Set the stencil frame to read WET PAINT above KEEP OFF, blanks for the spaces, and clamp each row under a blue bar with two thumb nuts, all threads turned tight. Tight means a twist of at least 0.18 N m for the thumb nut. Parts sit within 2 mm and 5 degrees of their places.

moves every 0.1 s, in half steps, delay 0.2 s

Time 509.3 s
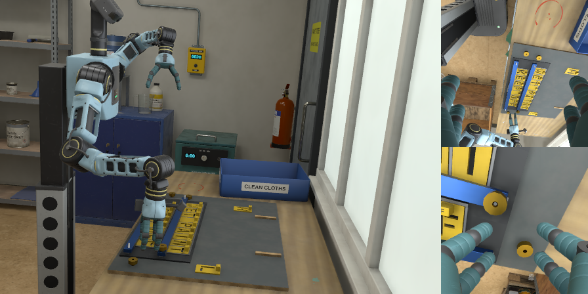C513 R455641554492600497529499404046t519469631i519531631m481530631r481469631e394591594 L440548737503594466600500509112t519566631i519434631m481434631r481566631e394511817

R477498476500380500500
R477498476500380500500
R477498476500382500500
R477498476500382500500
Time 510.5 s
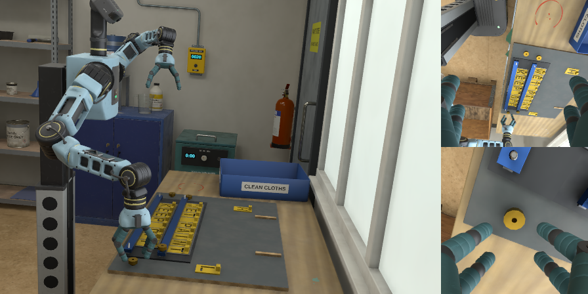C513 R447646543504600492593500537046t519469631i519531631m481530631r481469631e379578583 L440548737503594466600500509112t519566631i519434631m481434631r481566631e394511817

hold
R498514500t500505500i500495500m500495500r500505500
R498526502
R498534502t500506500i500495500r500505500
R498530502t500503499i500496499m500497499
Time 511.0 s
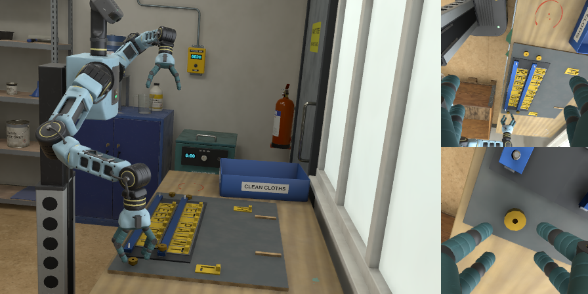C513 R447646543504600492592500538044t519470631i519530631m481530631r481470631e379578583 L440548737503594466600500509112t519566631i519434631m481434631r481566631e394511817

R498520500t500508498i500488497m500489498r500511498
R498508500498502500500t500503499i500496499m500497499r500503499
R496502501t500499501i500501501m500501501r500499501
Rr500496501
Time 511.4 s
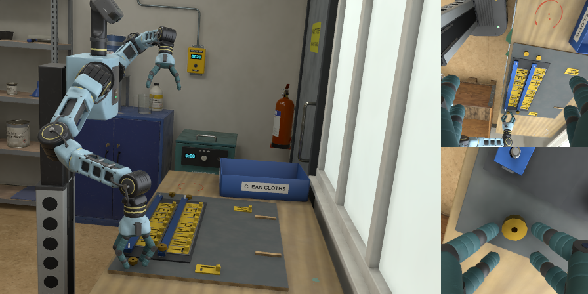C513 R447652543504600492593500538030t519477630i519523630m481523630r481476631e380580584 L440548737503594466600500509112t519566631i519434631m481434631r481566631e394511817

R497498503500500500500
R498498502t500499500r500499500
hold
Rt500506500i500494500m500495500r500505500
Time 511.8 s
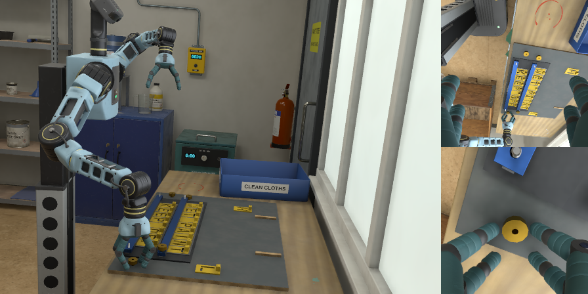C513 R447652543503600492593500537031t519476631i519524631m481524631r481476631e380580584 L440548737503594466600500509112t519566631i519434631m481434631r481566631e394511817

Rt500505500
Rt500505500i500494500m500495500r500505500
Rt500504500i500495500m500495500r500505500
Rt500504499i500493498m500495499r500505499
Rt500512495i500481492m500484493r500516493
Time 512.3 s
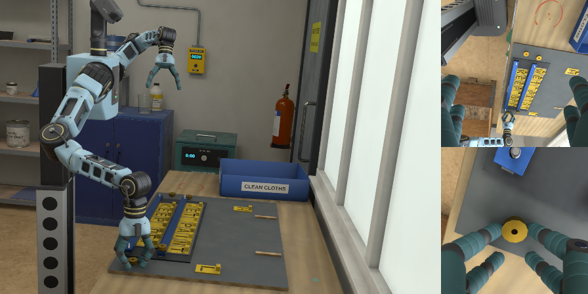C513 R447652543503600492593500537022t519481631i519520632m481519631r481481631e381580584 L440548737503594466600500509112t519566631i519434631m481434631r481566631e394511817

Rt500518492i500472486m500476488r500524488
Rt500515494i500476489m500483492r500517492
Rt500513495i500478491m500493497r500507497
R497482507502492500500t500512495i500480491m500496498r500505498
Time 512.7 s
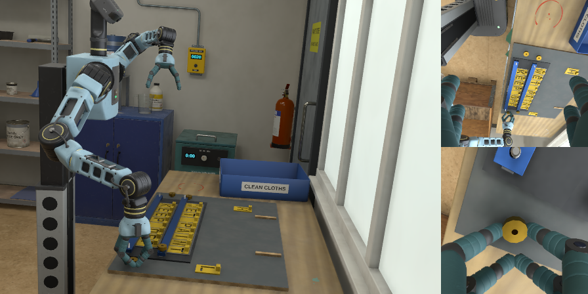C513 R447652543503600492593500537019t519483631i519518631m481506626r481494626e381580584 L440548737503594466600500509112t519566631i519434631m481434631r481566631e394511817

R497452515502478500500t500511496i500481492r500504498
R498434527500452500500i500482493m500497499r500503499
R499432543500426498500t500510496
R498448556500404500500
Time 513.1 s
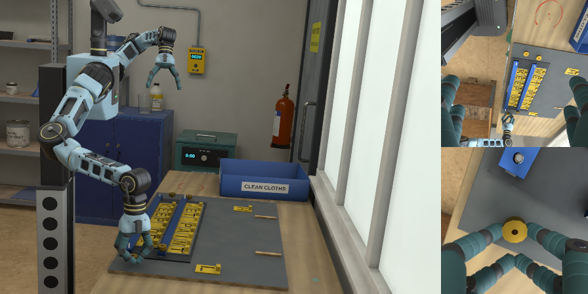C513 R447648544504600492590500543019t519483631i519518631m481506626r481494626e379579584 L441549737503594466600500509112t519566631i519434631m481434631r481566631e394511817

R499470564500390500500
R500486566500384500500
R500496567500384500500t500511496i500481492m500496498r500505498
R499498562500396500500e483470489
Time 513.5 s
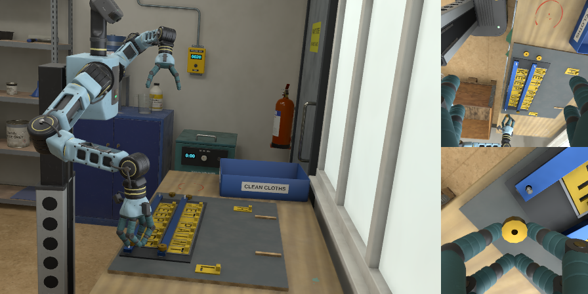C513 R447640553507600495556500583019t519482630i519518631m481506627r481493627e373574583 L440548737503594466600500509112t519566631i519434631m481434631r481566631e394511817

R498498549500416500500
R497498533502444500500
R498498519502470500500
hold
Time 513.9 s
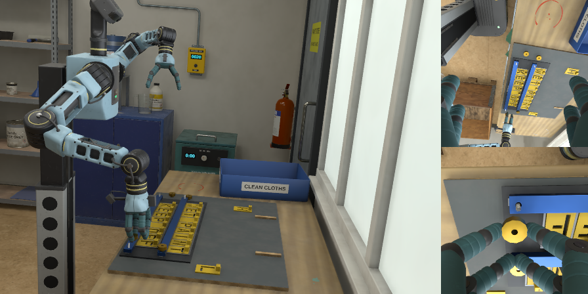C513 R448640562509600499504501600019t519482630i519518631m481507627r481494627e370570581 L440548737503594466600500509112t519566631i519434631m481434631r481566631e394511817

hold
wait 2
R490504500
R484508499502500502500e490514512
R477512499e489522517
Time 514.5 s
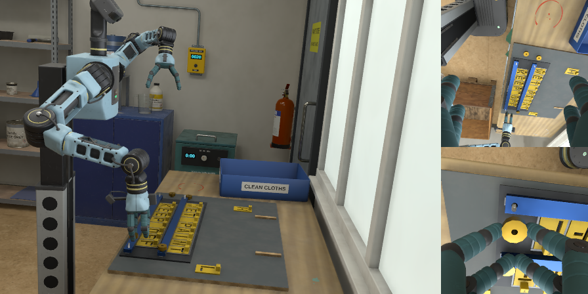C513 R448640564509600500495500600019t519482630i519518631m481507627r481494627e370569581 L440548737503594466600500509112t519566631i519434631m481434631r481566631e394511817

R479514498504500501500e490524519
Re492516512
hold
hold
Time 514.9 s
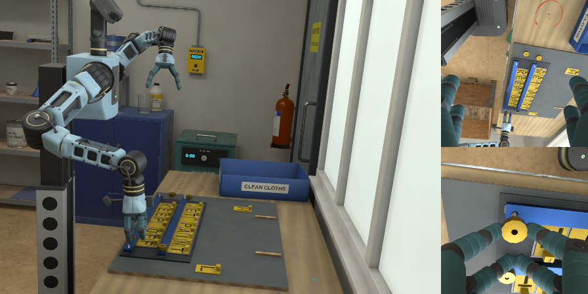C513 R445642563508600502495499600019t519482630i519518631m481507627r481494627e368572583 L440549737503594466600500509112t519566631i519434631m481434631r481566631e394511817

hold
hold
R497502503
R497504503
R498508502
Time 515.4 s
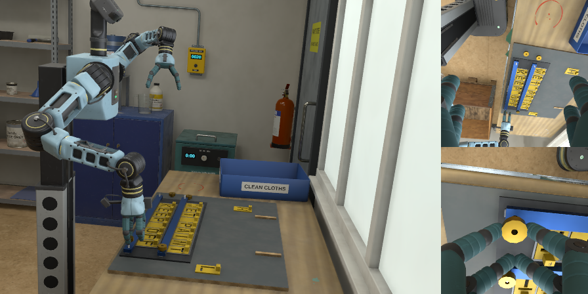C513 R444643563508600503495498600019t519482630i519518631m481507627r481494627e368573583 L440548737503594466600500509112t519566631i519434631m481434631r481566631e394511817

R498508502
R498510500
R498510500
R498510500
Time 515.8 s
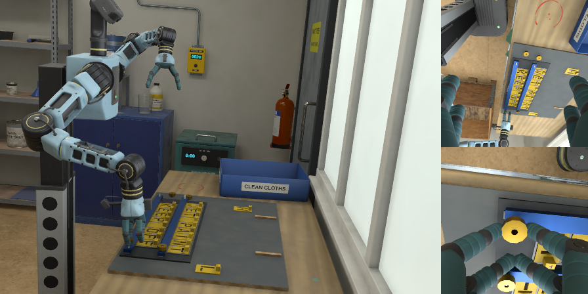C513 R444644563508600503495498600019t519482630i519518631m481507627r481494627e368573584 L440548737503594466600500509112t519566631i519434631m481434631r481566631e394511817

R498510502
hold
hold
hold
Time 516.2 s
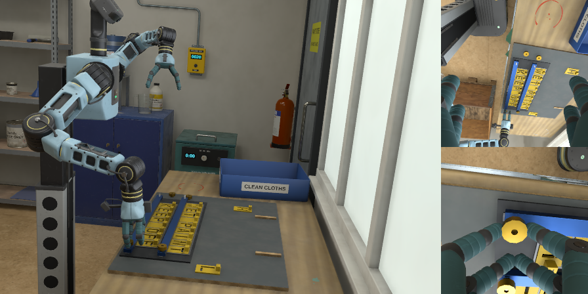C513 R444646563508600503495498600019t519482630i519518631m481507627r481494627e368573584 L440548737503594466600500509112t519566631i519434631m481434631r481566631e394511817

R498500498500512500500
R497500497500530500500t500512496i500481491m500495497r500505497
R496500493500558500500
R496500489500584500500
R493500485500610500500i500480491m500494497r500506497
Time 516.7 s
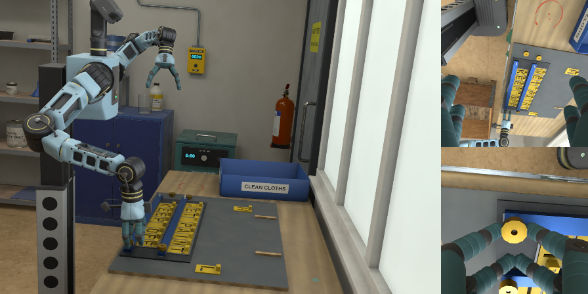C513 R444646563508600502501498600019t519482630i519518631m481506627r481494627e368574584 L440549737503594466600500509112t519566631i519434631m481434631r481566631e394511817

R488500484500630500500t500513496i500478491m500493497r500507497
R484500483500642500500t500514495i500478490m500492496
R481500486500648500500
R479500490500650500500
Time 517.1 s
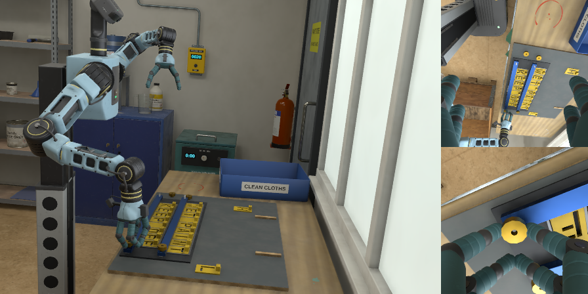C513 R444646561508600498552498585019t519482630i519518631m481506626r481494626e368579587 L440548737503594466600500509112t519566631i519434631m481434631r481566631e394511817

R476500495500652500500t500512496m500493497
R475500499498652500500
R476500503498652500500i500479491m500494497r500506497e524554556
R477500507498650500500
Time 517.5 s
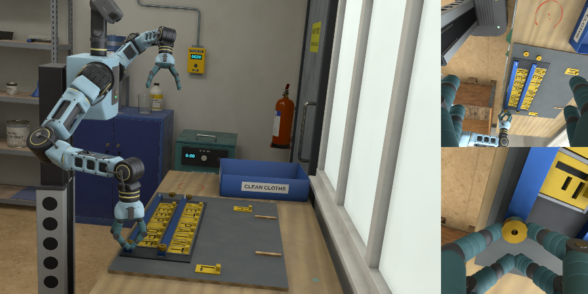C513 R440646559504600493598498519019t518483630i519518631m481506626r481494627e369586594 L440548737503594466600500509112t519566631i519434631m481434631r481566631e394511817

R480500510500650500500
R483500514500650500500
R485500517500652500500
R490500521498652500500t500512496i500480492m500495498r500505498
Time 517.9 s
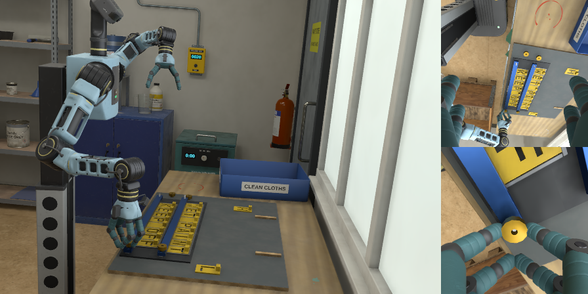C513 R437646560497600492579498439019t518482631i519518631m481506626r481494627e373595603 L440549737503594466600500509112t519566631i519434631m481434631r481566631e394511817

R494500522498652500500
R499502523500650500500
R503502522500650500500t500512496i500482492r500504498
R508500519500650500500
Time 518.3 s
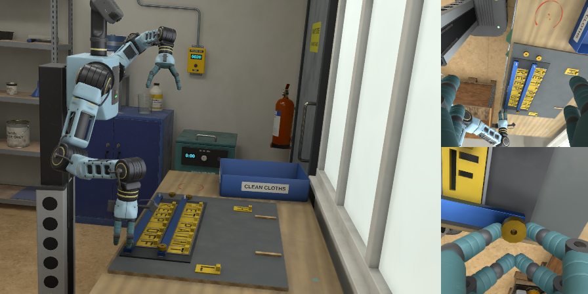C513 R435646563493600497507498400019t518482631i519517631m481506627r481494627e381602613 L440549737503594466600500509112t519566631i519434631m481434631r481566631e394511817

R512500518500650502500m500496498
R515500513500650502500i499483493
R519500510500650502500e580500546
R520500506500650500500i499483493e579496542
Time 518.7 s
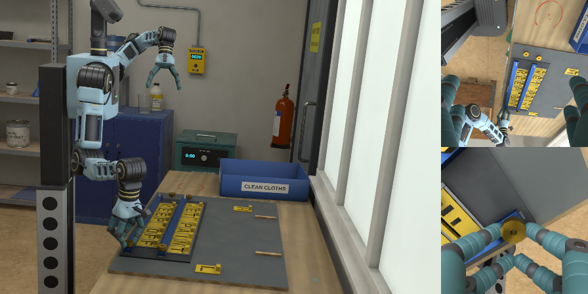C513 R436646566494600504431499428019t518482631i519517631m481506627r481494627e393606623 L440549738503594466600500509112t519566631i519434631m481434631r481566631e394511817

R521500502500652500500e578490538
R520500498500652502500
R519500492500648502500
R516500488500634502500e599466534
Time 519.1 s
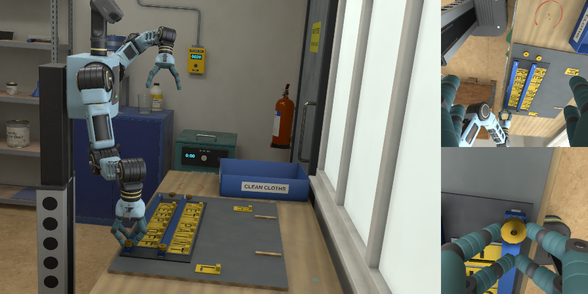C513 R440646568499600508400499504019t518482631i519517631m481506627r481494627e406605630 L440549737503594466600500509112t519566631i519434631m481434631r481566631e394511817

R512500489500614500500e607454532
R507500492500576502500e585460525
R502500498500540502500e550474514
hold
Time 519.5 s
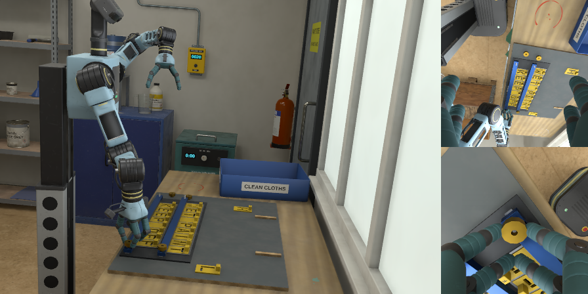C513 R443646566505600507431499573019t518482631i519518631m481506627r481494627e422601636 L440549738503594466600500510112t519566631i519434631m481434631r481566631e394511817

R498500500
hold
Rt501510496i499482493m500497498r500503498
R498500500500498500500t500505498i499491497m500498499r500502499
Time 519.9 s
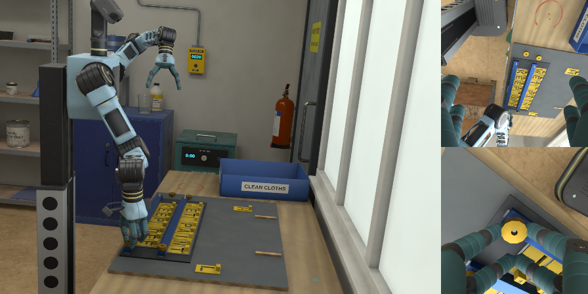C513 R443647566506600506445498584019t518482631i519518631m481506627r481494627e428597637 L440548737503594466600500509112t519566631i519434631m481434631r481566631e394511817

R496500501500492500500t499500500i500501500m500499500r500500501e502498502
R496500501500490500500t500498500i500502500m500502500r500498500e509494502
R496500501500490500500t500496500i500504500m500504500r500496500e513492503
R497498503500482500500t500492500i500508500m500512502r500488501e507494503
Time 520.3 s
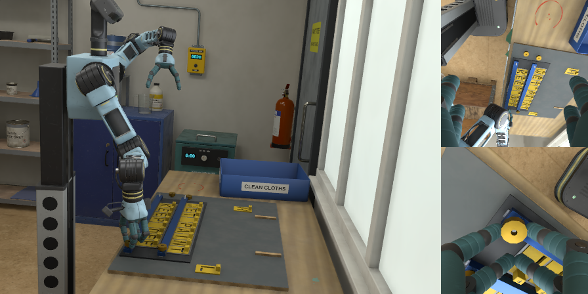C513 R443647566505600506443498582022t518481631i519519631m481507627r481493627e428597637 L440548737503594466600500509112t519566631i519434631m481434631r481566631e394511817

R497496505500464500500t500493500i500506500m500514503r500486503
R493494508500434500500t500497500m500513503r500487503
R486494509500398500500m500509502r500491502
R481494508500372500500
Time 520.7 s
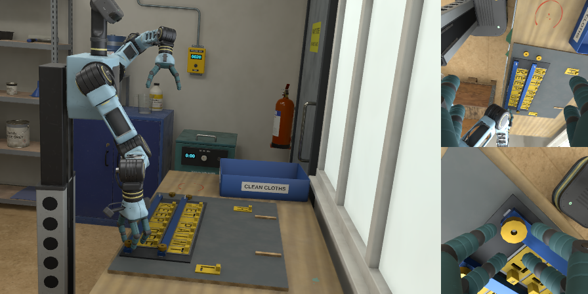C513 R443646566504600507433498574036t518473631i519525631m481518629r481482629e429597638 L440548737503594466600500509112t519566631i519434631m481434631r481566631e394511817

R477496507500358500500m500503501r500497501e429534483
R476496503502354500500e421534476
R476498501502352500500
R476498495502350500500
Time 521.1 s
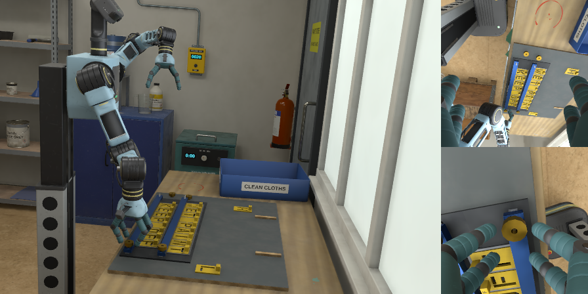C513 R440646568499600507401498514036t518474631i519526631m481525631r481475631e421601636 L440549737503594466600500509112t519566631i519434631m481434631r481566631e394511817

R478500491502350500500
R479500486502350500500
R482500483502350500500e408506452
R488500480502350500500e404500445
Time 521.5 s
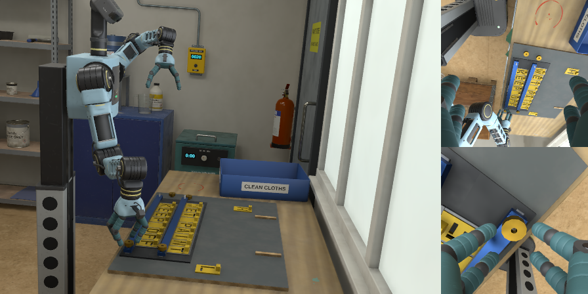C513 R437645567493600504423497436036t518474631i519526631m481525631r481474631e408605631 L440548737503594466600500509112t519566631i519434631m481434631r481566631e394511817

R491500479502350500500e408492442
R495500478502352498500e416486442
R502500479502352498500
R506500480502352498500
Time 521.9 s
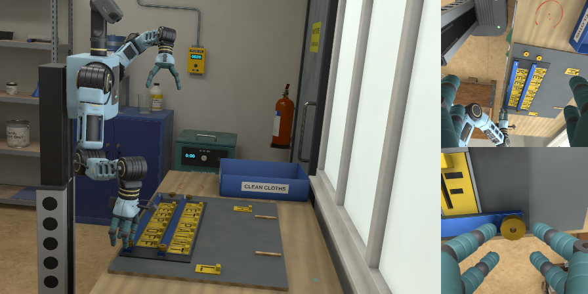C513 R435645563491600498496497400036t518474631i519526631m481525631r481474631e393606623 L440548737503594466600500509112t519566631i519434631m481434631r481566631e394511817

R510500481500350500500
R513498485500350500500
R518498488500350500500
R519498492502350500500
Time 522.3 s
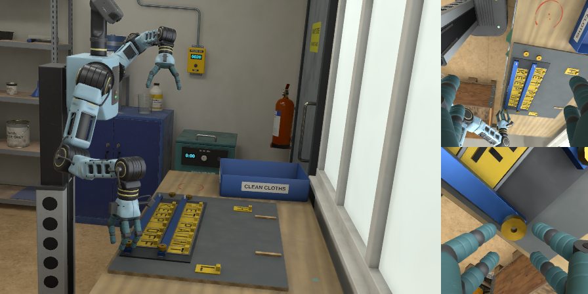C513 R436646560495600492572498430036t518474631i519526631m481526631r481474631e382602614 L440549737503594466600500509112t519566631i519434631m481434631r481566631e394511817

R520500496502352500500
R521500502502352498500
R520498506502350498500
R519498510502350500500
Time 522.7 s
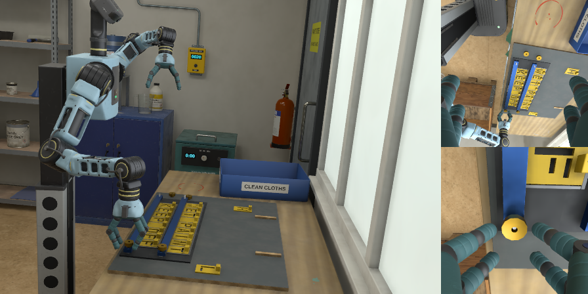C513 R440646559502600492600499506036t518474631i519526631m481526631r481474631e374595604 L440548737503594466600500509112t519566631i519434631m481434631r481566631e394511817

R516498515500350500500
R512498518500350500500
R509498521500350498500e490458463
R503500522502352500500e496466470
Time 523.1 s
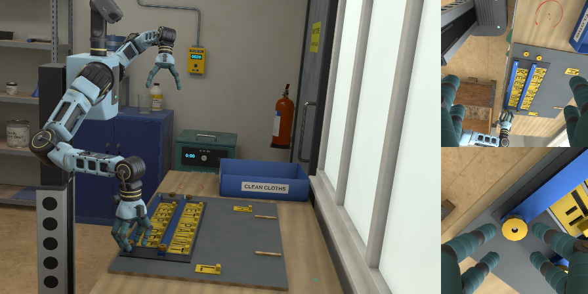C513 R443646560507600496562498579036t518474631i519526631m481526631r481474631e370587595 L440548737503594466600500509112t519566631i519434631m481434631r481566631e394511817

R499502523502352500500e498468472
R496502521500360500500e500466471
R492502520500372500500
R493502514500402500500
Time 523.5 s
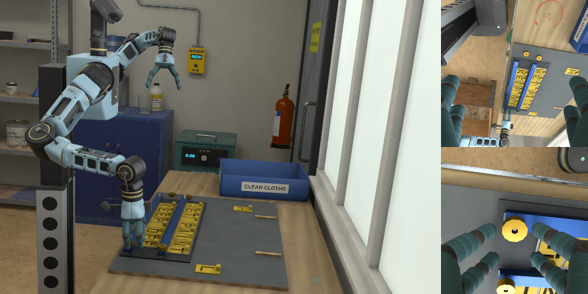C513 R444646564507600503484498599036t518474631i519526631m481526631r481474631e369581589 L440549737503594466600500509112t519566631i519434631m481434631r481566631e394511817

hold
R495500503500474500500
hold
hold
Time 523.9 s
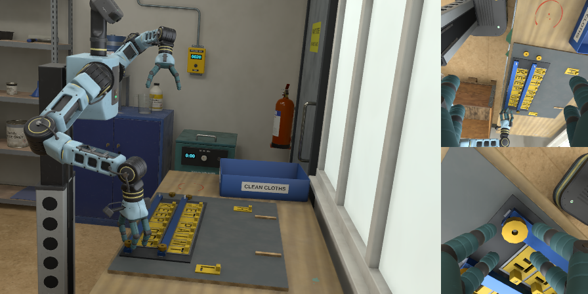C513 R443646566505600506438498578036t518474631i519526631m481526631r481474631e369576585 L440548737503594466600500509112t519566631i519434631m481434631r481566631e394511817

hold
R500498500500506498500t500505500i500494500m500494500r500506500
R500498500500512500500t500503500i500497500m500497500r500503500
R500498500500514500500t500509498i500485496m500485496r500515496
R500498500500514500500t500504500i500495500m500495500r500505500
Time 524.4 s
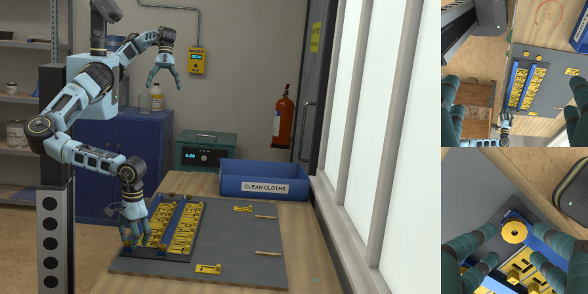C513 R443646566505600506436498577034t518475631i519525631m481524631r481475631e369576585 L440548737503594466600500509112t519566631i519434631m481434631r481566631e394511817

R502500498500530500500t500503501i500500501m500497501r500504501
R503498493500554498500t500502500i500495499m500497500r500503500
R503500487500592500500t500511496i500480492m500483493r500517493
R503500483500624500500t501519491i500468484m500472484r500528484
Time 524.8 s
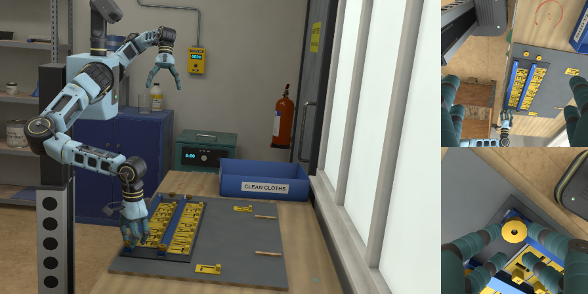C513 R443646566505600506444498583023t518480631i519520631m481516630r481484630e369577585 L440548737503594466600500509112t519566631i519434631m481434631r481566631e394511817

R500500480500644500500i500470485m500477487r500523487
R495498478500654498500t500518493i500470485m500483491r500517491e506552546
R490498480500656498500t500517493i500472486m500485492r500515492e509554551
R486498483500658498500t500516494i500473487m500486493r500514493e516554554
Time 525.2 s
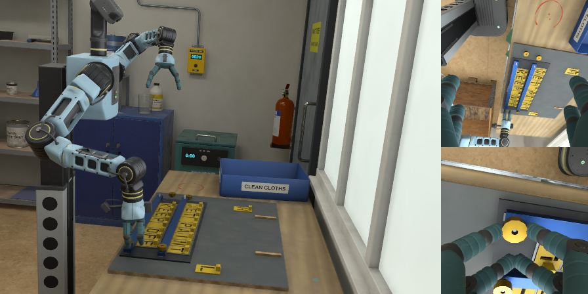C513 R444646563508600502500498600019t519483630i519518630m481505626r481495626e369582590 L440548737503594466600500509112t519566631i519434631m481434631r481566631e394511817

R483498485500658500500t500515494i500474488m500487493r500513493
R479498488500658500500t500515495i500475489m500488494r500512494
R478498492500658500500t500514495i500476489
R477498499500658500500i500476490m500489495r500511495
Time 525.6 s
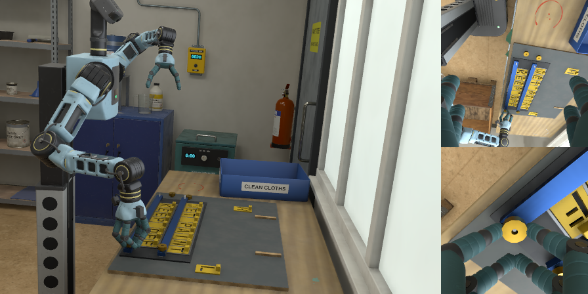C513 R443646560507600495577497564019t519483630i519518630m481505627r481495627e371590598 L440548737503594466600500509112t519566631i519434631m481434631r481566631e394511817

R476498503500658500500t500514495i500477490
R477500509500658500500t500513495i500478491m500490495r500510495
R480500512500658500500
R483498516500658500500t500513496i500479492m500491496r500509496
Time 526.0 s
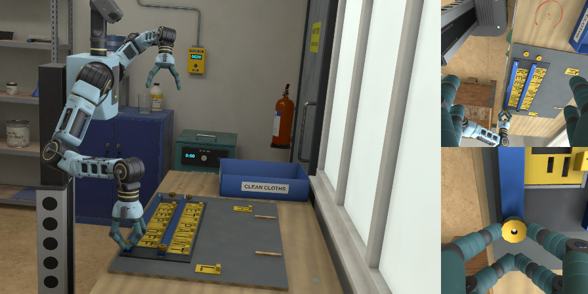C513 R439646559501600492598497481019t519482630i519517631m481506627r481494627e376598607 L440548737503594466600500509112t519566631i519434631m481434631r481566631e394511817

R486498519500656502500i501480492m500492496r500508496
R491498522500656502500t500513496
R495500524500658502500i501482492m500493496r500507496
R501500524500658500500t500512496i501482493m500493497r500507497
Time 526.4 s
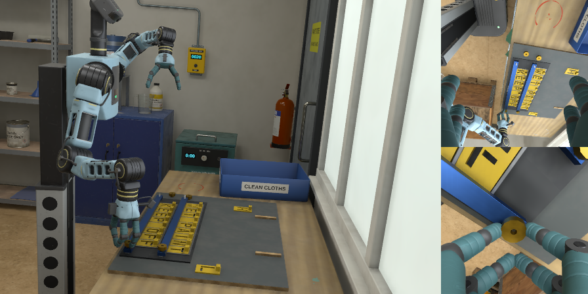C513 R436646561495600494548497412019t519481631i519517631m481506627r481494627e385604617 L440548737503594466600500509112t519566631i519434631m481434631r481566631e394511817

R505500523500658500500t500511496i501483493m500494497r500506497
R510500520500658500500i501484493m500495497r500505497
R514500517500658502500i501484494m500495498r500505498
R517498515500656502500i501484494
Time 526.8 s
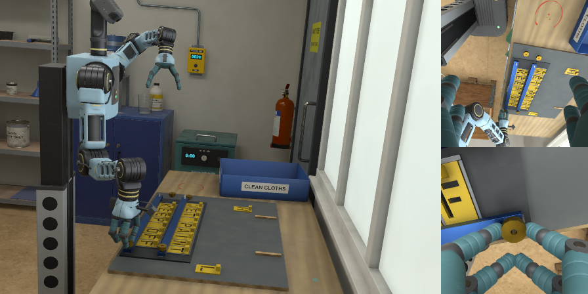C513 R435646565493600501463498407019t518482631i519517631m481506627r481494627e398606626 L440549737503594466600500509112t519566631i519434631m481434631r481566631e394511817

R520498508500656500500i501483493
R521498504500656500500i501483493m500494497r500506497
R522500499500658500500
R521500493500658500500e579464518
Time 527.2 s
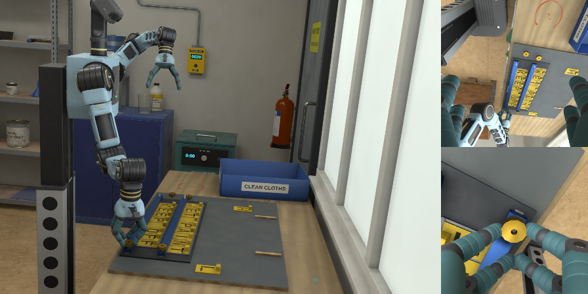C513 R438646567496600507405498469020t518482631i519518631m481506628r481494628e412604633 L440549737503594466600500509112t519566631i519434631m481434631r481566631e394511817

R520498490500658502500
R517498484500654500500e597440512
R513498483500640500500e606424508
R509500484500620500500e597420504
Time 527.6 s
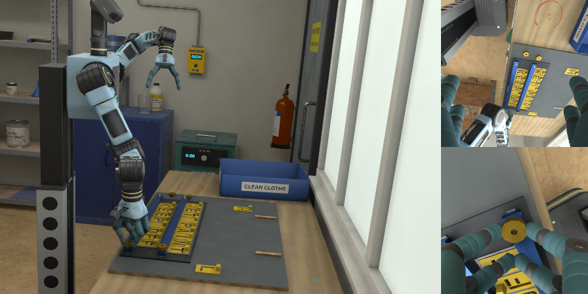C513 R442646567503600508416498554020t518482631i519518631m481506627r481494628e426599637 L440549737503594466600500509112t519566631i519434631m481434631r481566631e394511817

R504500489500580502500e564442501
hold
hold
hold
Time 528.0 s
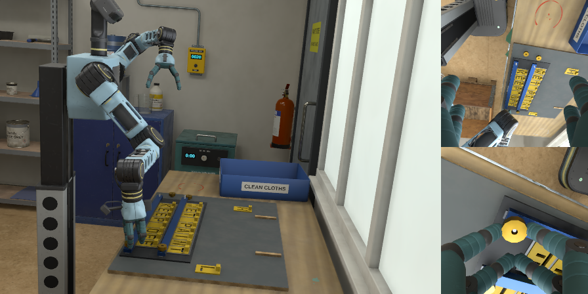C513 R444647565508600505470498595020t518482630i519518631m481506627r481494628e440587638 L440549737503594466600500509112t519566631i519434631m481434631r481566631e394511817

hold
hold
R498498500500494500500t500505499i501491497m500497499r500503499
R498498502500490500500t500499500i500499500m500499500r500499500
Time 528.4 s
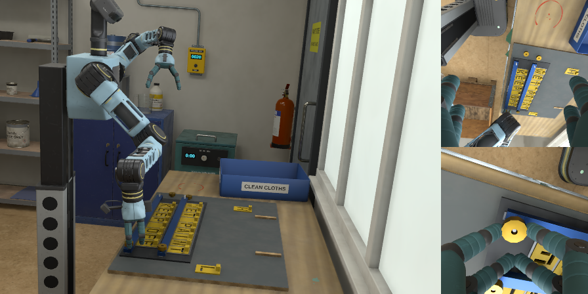C513 R444647564507600504477498597019t518482630i519518631m481506627r481494628e442586638 L440548737503594466600500509112t519566631i519434631m481434631r481566631e394511817

R498498502500490500500t500498500i500502500m500502500r500498500
R498498502500490500500t500496500i500504500m500504500r500496500
R497498503500474500500t500492500i500508500m500513502r500488502
R495496507500450500500m500515502r500486502
